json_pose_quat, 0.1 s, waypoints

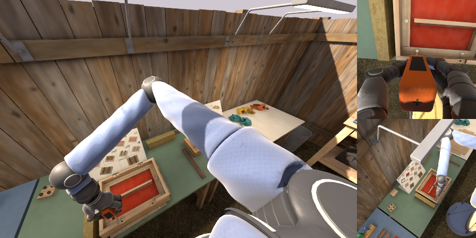R 471 170 197, 0 0 -100, 1 -100 0, 36, tips 0 -28 176, 15 30 177, -15 30 178. Base. Camera 135 -43 930, 71 -38 -60, -47 -88 0
{"arm": {"position": [0.471, 0.170, 0.197], "rotation": [0.001, 1.000, 0.006, 0.001], "gripper": 0.036, "thumb": [0.000, -0.028, 0.176], "index": [0.015, 0.030, 0.177], "middle": [-0.015, 0.030, 0.178]}, "base": [0.000, 0.000, 0.000]}

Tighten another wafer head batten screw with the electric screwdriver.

{"arm": {"position": [0.475, 0.169, 0.190], "rotation": [0.000, 1.000, 0.008, 0.000], "gripper": 0.021, "thumb": [0.000, -0.001, 0.166], "index": [0.015, 0.007, 0.170], "middle": [-0.015, 0.008, 0.171]}}
